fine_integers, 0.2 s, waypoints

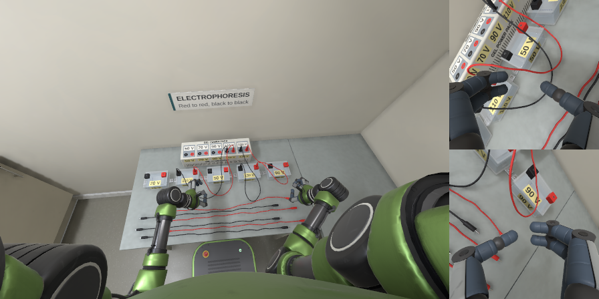R 381 -390 948, 62 5 -78, 64 -61 47, 18, tips 0 -18 129, 12 17 131, -12 17 131. L 421 77 934, 64 -39 -66, -76 -42 -49, 48, tips 0 33 131, 12 -31 131, -12 -32 131. Base. Camera 101 -7 1781, 55 -5 -84, -9 -100 0
38111,-39045,94803,24587,12352,8898,1753,0,-1799,12931,1151,1676,13070,-1152,1651,13088,42073,7651,93425,-22568,16565,-12605,4762,0,3320,13066,1151,-3128,13093,-1152,-3177,13132,0,0,0

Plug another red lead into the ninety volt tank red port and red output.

36703,-39080,93382,24079,13948,7135,1766,0,-1821,12941,1151,1672,13092,-1152,1673,13125,39610,13790,93049,-22228,17853,-9646,4120,0,2919,12966,1151,-2628,13093,-1152,-2777,13032,-4,2,0
